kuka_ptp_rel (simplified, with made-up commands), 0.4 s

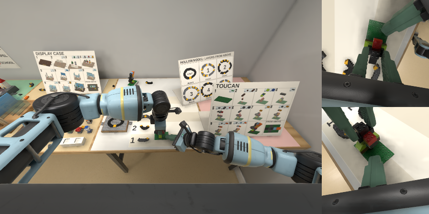R joints 61 42 -82 109 -146 28 19, 441 -40 19, 40 69 -60, 86 -51 -1, 0. L joints 95 12 -97 87 77 -81 -11, 457 4 65, 0 1 -100, -100 -3 0, 24. Torso joints 471. Base. Head 0 48. Camera 148 0 589, 67 0 -74, 0 -100 0

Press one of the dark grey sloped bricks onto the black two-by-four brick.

L: PTP_REL {A1 0.96, A2 0.51, A3 0.81, A4 1.20, A5 0.80, A6 -1.15, A7 0.36}
